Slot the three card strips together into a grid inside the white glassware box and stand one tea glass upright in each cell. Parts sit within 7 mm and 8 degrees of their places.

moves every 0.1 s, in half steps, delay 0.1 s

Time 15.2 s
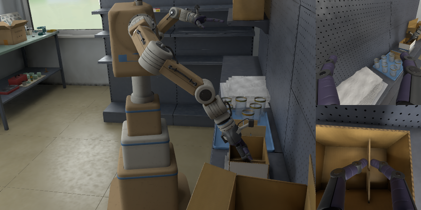C522 R574658503552584483478494403005t500490645i500511646e494564522 L572571719558513420419511442126t500575646i500426647e490593792

Rt500498500i500501500
hold
R497496499t500499501
hold
hold
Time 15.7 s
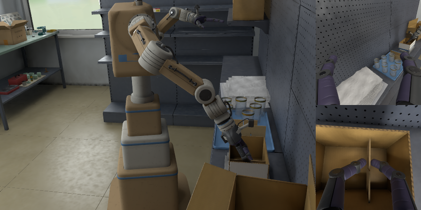C522 R574658503552584483478494403008t500488646i500512646e494564522 L572571719558513420419511442126t500575646i500426647e490593792

hold
hold
hold
hold
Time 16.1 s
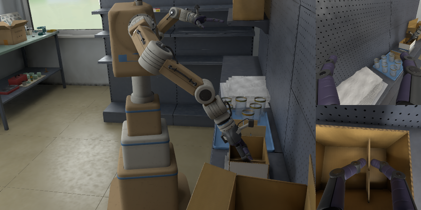C522 R574658503552584483478494403008t500487646i500512646e494564522 L572571719558513420419511442126t500575646i500426647e490593792

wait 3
R498488501
R497480502
R497472502
R499462503
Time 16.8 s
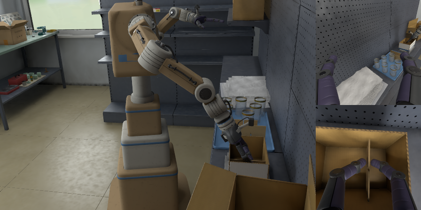C522 R574655503552584483478494403008t500487646i500512646e493562521 L572571719558513420419511442126t500575646i500426647e490593792

R499436506
R500414517
R503426551502500499500
R507458588
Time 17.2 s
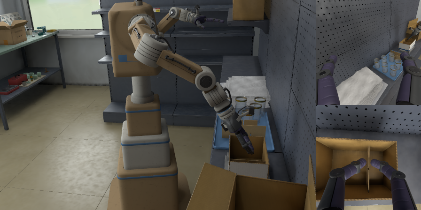C522 R574642505552584482477494403008t500488646i500512646e489555520 L572571719558513420419511442126t500575646i500426647e490593792

R510480607503500501500
R512492610
R510496614503498501500
R510496614
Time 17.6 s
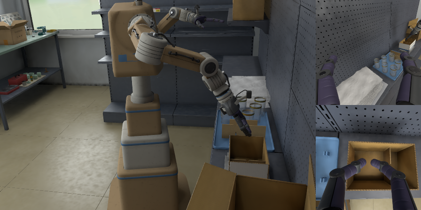C522 R577639528552584484477495403008t500488646i500512646e493559521 L572571719558513420419511442126t500575646i500426647e490593792

R511496611503500501500
R510498610503500501500
R510500614503500501500
R510500614503500501500e583548547
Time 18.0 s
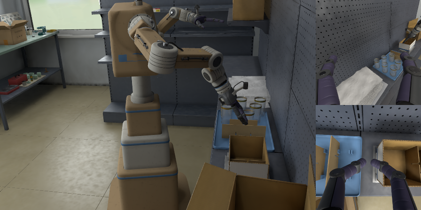C522 R579638552552584486478497402008t500488646i500512646e506570526 L572571719559513420419511442126t500575646i500426647e490593792

R511498611t500499500e593532555
R510498610502500499500e597514564
R509506605e596502570
R509516598502500499500e585498575
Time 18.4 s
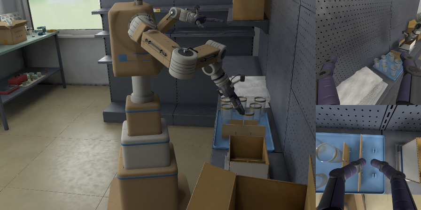C522 R582639576553584488479499402009t500487646i500512646e525574539 L572571719559513420419511442126t500575646i500426647e489593791

R507532570e557498555
R502548545501500502500e533502538
R497552521e512508518
R498546508e501512504
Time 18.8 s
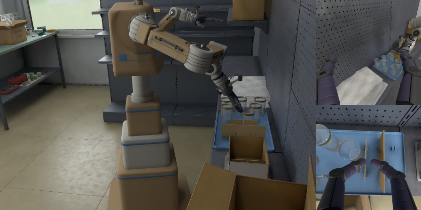C522 R584647589553584488478499402009t500487646i500512646e534574548 L572571719559513420419510442126t500575646i500426647e489593792

R498526501
R496506498
hold
hold
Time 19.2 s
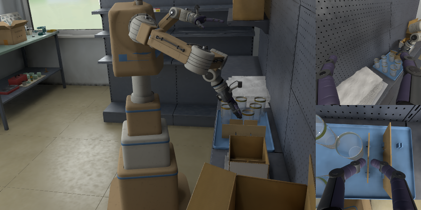C522 R584652590553584488479500402009t500487646i500512646e533575548 L572571719558513420419511442126t500575646i500426647e489593792

hold
hold
R497498499
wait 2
R497510499
R497524499
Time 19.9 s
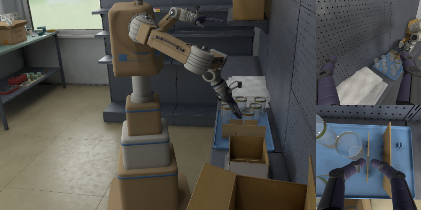C522 R584653590553584488479500402009t500487646i500512646e533576548 L572571719558513420419511442126t500575646i500426647e489593792

R497528499
R499524498
R497514499
hold
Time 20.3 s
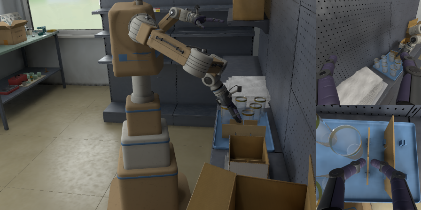C522 R584659590552584488478500402009t500487646i500512646e532578548 L572571719558513420419511442126t500575646i500426647e489593792

hold
Rt500506500i500496501
hold
Rt500506500i500495500
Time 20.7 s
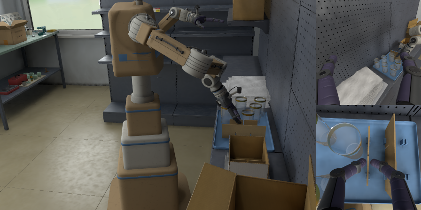C522 R584659590553584488479500402002t500491646i500510647e532578548 L572571719558513420419511442126t500575646i500426647e489593792

Rt500505500i500494500
Rt500509496i500487494
Rt500516490i500475485
Rt500522485i500467477
Ri500468479
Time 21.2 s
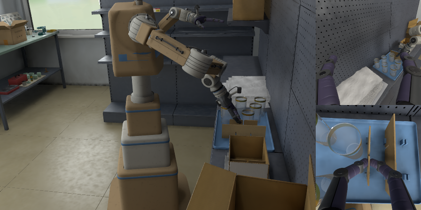C522 R584659590553584488479500402000t500494646i500507646e532578548 L572571719558513420419511442126t500575646i500426647e489593791

Rt500522487
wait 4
R499496498
R499490498
R498480501
R498470501
